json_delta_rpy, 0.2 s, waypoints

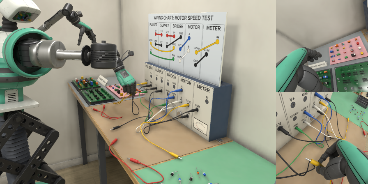R 484 -315 124, 31 14 -94, -15 -97 -19, 0, tips 14 35 125, 16 56 126, 6 45 63, -10 43 56, -22 42 51. L 512 113 353, 0 0 -100, -100 0 0, 96, tips 15 12 123, 21 -106 124, 4 -106 125, -13 -107 122, -28 -104 102. Base. Camera -320 -1164 510, 67 67 -31, 70 -71 -1

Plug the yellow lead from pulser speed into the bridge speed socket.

{"right": {"position": {"x": -0.7, "y": -40.6, "z": 8.2}, "rotation": {"roll": 1.9, "pitch": -5.0, "yaw": -3.1}, "thumb": {"thumb_x": 1.5, "thumb_y": 12.2, "thumb_z": -3.9}, "index": {"index_x": 1.6, "index_y": -11.1, "index_z": -3.9}, "middle": {"middle_x": 0.0, "middle_y": 0.0, "middle_z": -0.2}, "ring": {"ring_x": -0.4, "ring_y": -0.5, "ring_z": 0.5}, "little": {"little_x": 0.6, "little_y": -0.5, "little_z": 0.4}}, "left": {"position": {"x": -0.1, "y": 0.1, "z": -0.1}, "rotation": {"roll": 0.1, "pitch": 0.0, "yaw": 0.0}}}
